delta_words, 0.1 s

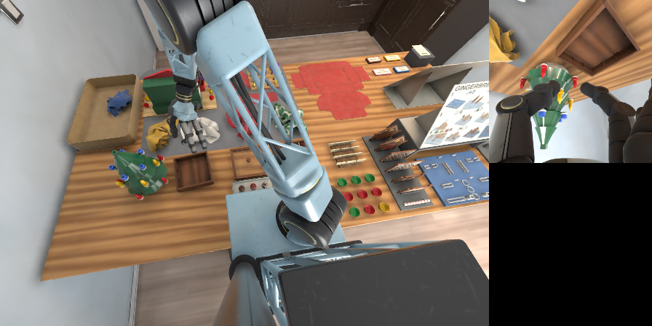R -296 679 457, -30 85 -44, 79 -4 -61, 33, tips 0 -29 176, 30 124 158, 0 27 178, -30 124 157. Base. Camera 1655, 0 90 43, 100 0 0

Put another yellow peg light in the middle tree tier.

R right 43 down 2 away 47 tipaway 1 ccw 15 tipright 2 close 1t500500500i500500500m500500500r500500500 B500500500
